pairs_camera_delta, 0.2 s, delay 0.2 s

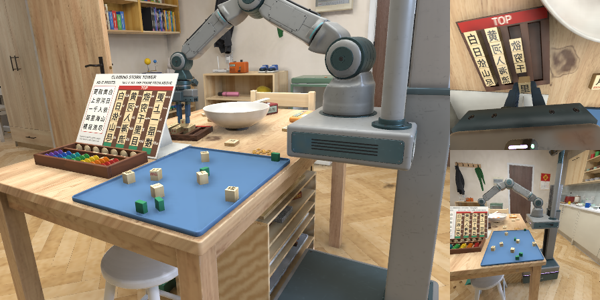R -163 -118 1344, 1 98 21, 92 7 -37, 23. Base. Camera 334, -5 -96 -28

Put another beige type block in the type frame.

position x=-4 y=+1 z=+4 rotation rx=+0.4 ry=-3.2 rz=-0.6 grip=-10 | base forward=+0 left=+0 turn_left=+0.0
